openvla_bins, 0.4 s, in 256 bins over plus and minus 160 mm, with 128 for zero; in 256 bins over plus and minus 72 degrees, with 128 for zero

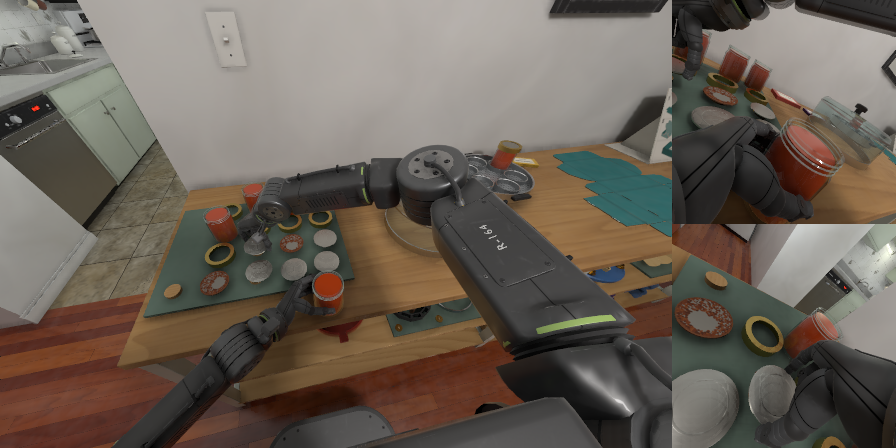R -215 53 608, 0 70 71, -91 -29 28, 43, tips 12 1 104, 12 77 105, 5 37 56, -8 35 50, -18 34 45. L -20 159 508, 94 7 34, 19 70 -69, 63, tips 13 -2 105, 18 -76 105, 3 -77 105, -11 -77 102, -24 -73 92. Base. Head -11 45. Camera 1280, 0 -71 -71

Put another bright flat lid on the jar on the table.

179 128 75 128 128 128 89 128 128 128 128 128 128 128 128 128 128 128 128 128 128 128 128 128 128 128 128 128 151 128 128 128 128 128 128 128 128 128 128 128 128 128 128 128 128 128 128 128 128
